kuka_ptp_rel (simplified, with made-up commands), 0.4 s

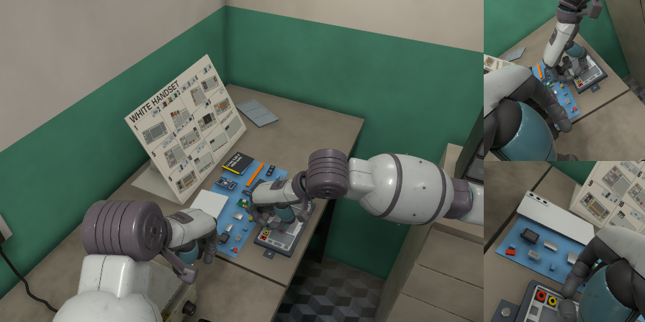R joints 21 58 1 121 40 -72 33, 603 -441 20, 0 0 -100, 100 -9 0, 0, tips 24 45 134, 27 70 136, 9 55 81. L joints 81 11 -52 98 70 -85 -20, 641 -190 154, 0 0 -100, -2 100 0, 30, tips 21 -33 153, 30 -83 155, 6 -83 154. Torso joints 464. Base. Camera 368 145 786, 35 -66 -66, -88 -47 0

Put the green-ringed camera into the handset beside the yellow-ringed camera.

R: PTP_REL {A1 -0.53, A2 -0.10, A3 0.18, A4 -0.49, A5 -0.10, A6 0.70, A7 -0.39}
